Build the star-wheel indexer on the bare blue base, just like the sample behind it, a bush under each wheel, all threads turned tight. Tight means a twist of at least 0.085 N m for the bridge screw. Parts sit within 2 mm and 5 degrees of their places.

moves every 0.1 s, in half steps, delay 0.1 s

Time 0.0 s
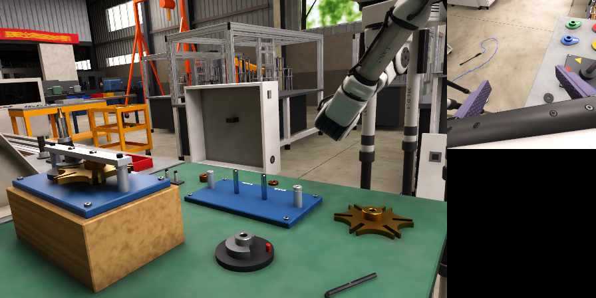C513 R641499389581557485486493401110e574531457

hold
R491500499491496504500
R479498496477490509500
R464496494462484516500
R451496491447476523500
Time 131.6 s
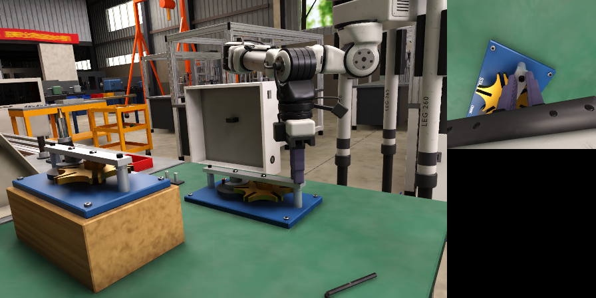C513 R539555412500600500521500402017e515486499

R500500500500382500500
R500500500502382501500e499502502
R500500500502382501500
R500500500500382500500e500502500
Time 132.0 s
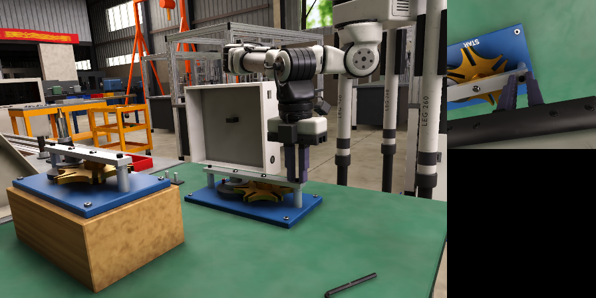C513 R539555412500600500588500452017e515487499

R500500500500382500500
R500500500500382500500e500502500
R500500500502382501500
R500500500502384501500e499502502
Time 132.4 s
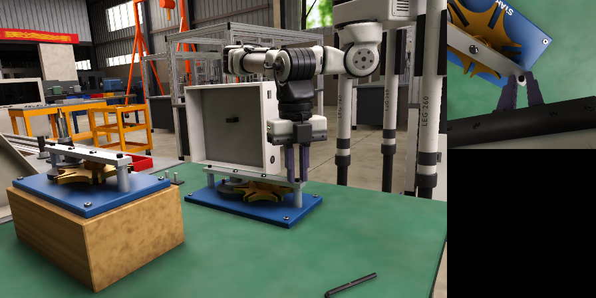C513 R539555412500600500594500535017e515488499

R500500500500384500500
R500500500500382500500e500502500
R500500500500382500500
R500500500499382502500e501496498
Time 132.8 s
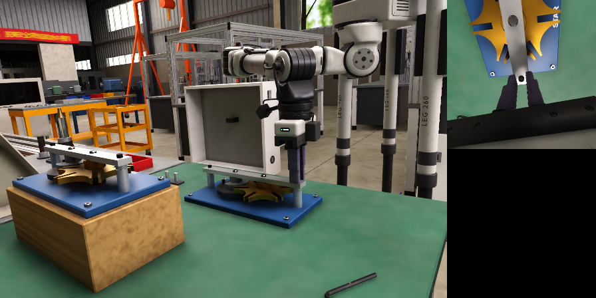C513 R539555412500600500535500594017e515489499

R500500500499382502500
R500500500500382500500
R500500500502382501500e499504502
R500500500502382501500
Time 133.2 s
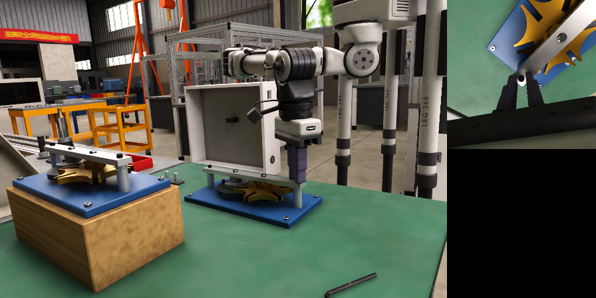C513 R539555412500600500452500588017e515490499

R500500500500390500484e500498500
R500502500500430500500
hold
R500500500500496500500
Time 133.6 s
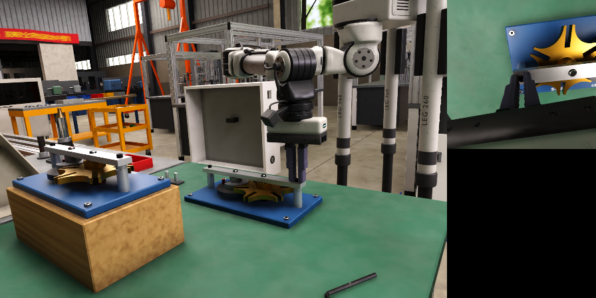C513 R539555412500600500415500552009e515490499

hold
hold
R500500500500548500500
R500500500500596500500e500498500
R500500500500616500500
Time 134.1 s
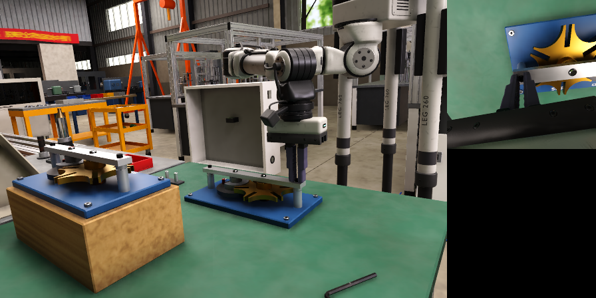C513 R539555412500600500428500570009e515490499

R500500500500616500500e500494500
R500500500500618500500
R500500500498618499500e501496498
R500500500498618499500
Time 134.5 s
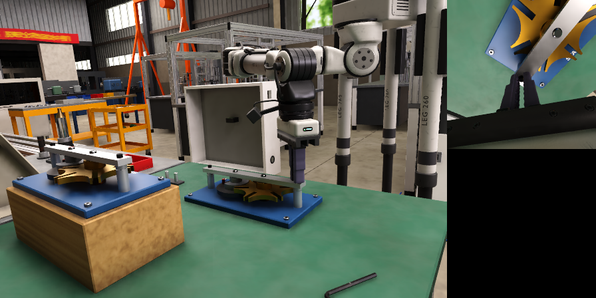C513 R539555412500600500505500600009e515489499

R500500500500618500500e501490498
R500500500500618500500
R500498500500618500500
R500498500500618500500e500494500
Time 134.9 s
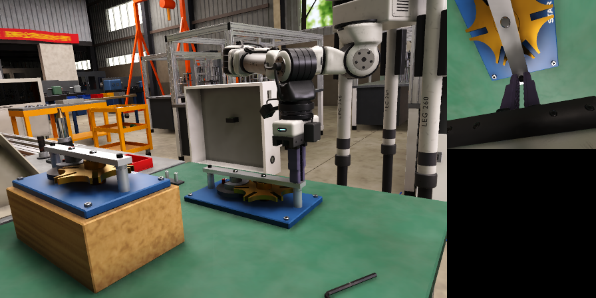C513 R539555412500600500579500561009e515489499

R500498500498618499500
R500498500498618499500e501492498
R500498500500618500500
R500498500500618500500e500494500
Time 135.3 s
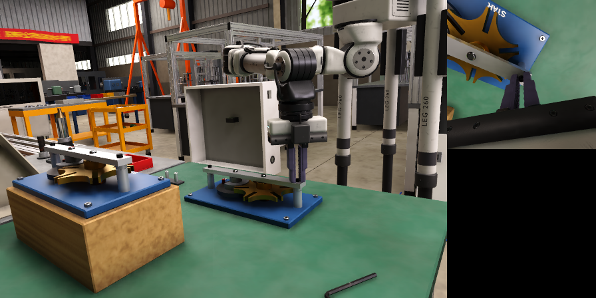C513 R539555412500600500598500481009e515487499

R500498500498618499500
R500498500498618499500e500496504
R500498500500618500500
R500498500500618500500e501488498
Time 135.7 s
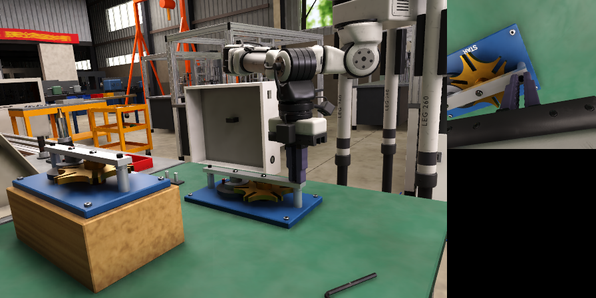C513 R539555412500600500550500413009e515487499

R500500500498618499500
R500500500498618499500e501494498
R500500500500618500500
R500500500500620500500e501490498
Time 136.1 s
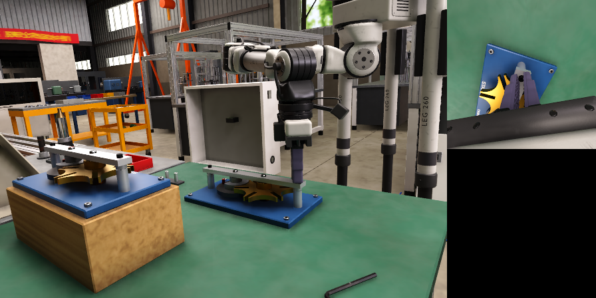C513 R539555412500600500468500405010e515485499

R500500500498612499513
R500500500498570499500
R500500500500526500500
hold
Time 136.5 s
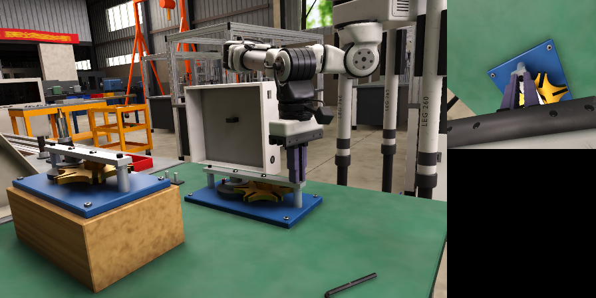C513 R539555412500600500418500443021e515485499

hold
R500500500500500500500
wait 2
R500478500499496502538
R499456502498488506500
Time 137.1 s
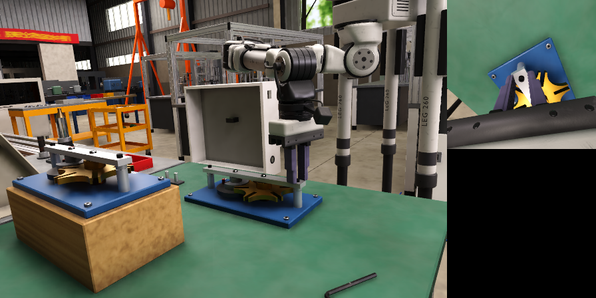C513 R539555412500600500418500443022e515484499

R501436506493474515500e506454513
R506428509490462520500e507446526
R513426517489456521500e508450540
R521430527487456520500e509460553
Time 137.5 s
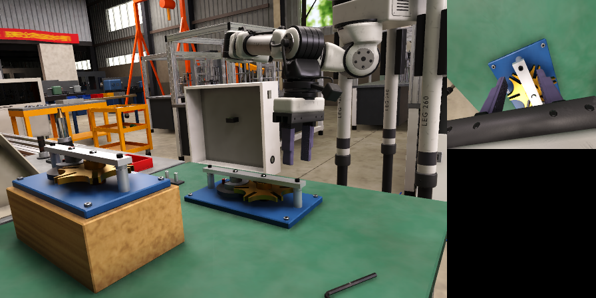C513 R540541413489599493432488428060e517474504

R525436535484456521500e511466566
R529440537484456518500
R524452529487466513500
R514466519490476508500
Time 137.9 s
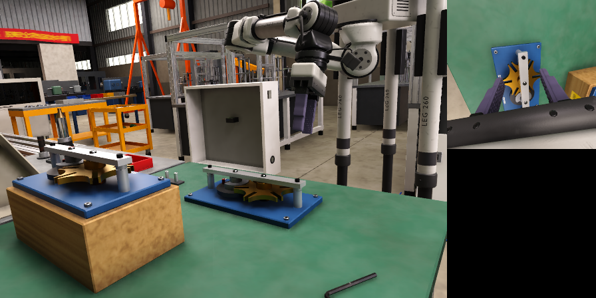C513 R545528421480595477461471413060e519469517

R507484507493488503500
R503494502497496501500
R500500500
hold
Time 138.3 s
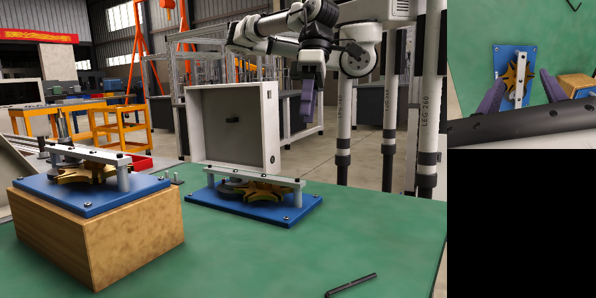C513 R546525422480594472468466411060e520470521

hold
hold
hold
hold
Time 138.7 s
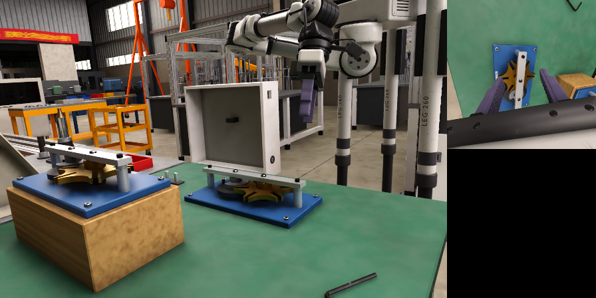C513 R546525422480594472468467411060e520470520

hold
hold
hold
hold
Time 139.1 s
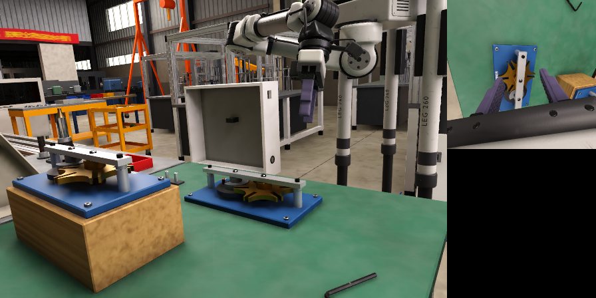C513 R546525422480594472468467411060e520470520

done
